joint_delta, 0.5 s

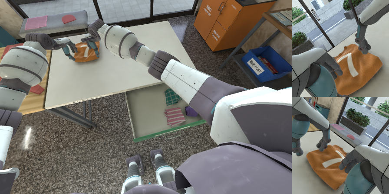R joints 66 0 -54 53 36 -52 21, 877 183 900, 0 16 -99, 92 39 7, 80, tips 21 8 153, 30 108 155, 6 108 154. L joints 58 36 -42 67 51 -51 6, 885 335 894, 6 -6 -100, -98 18 -7, 56, tips 22 -20 153, 30 -96 155, 6 -96 154. Torso joints 553. Base. Head -15 64. Camera 109 -16 1512, 42 -11 -90, -26 -97 0

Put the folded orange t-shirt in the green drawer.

R523479468450518530503501t500500500i500500500m500500500 L501499499498495501500500t500500500i500500500 B500500500 E501500
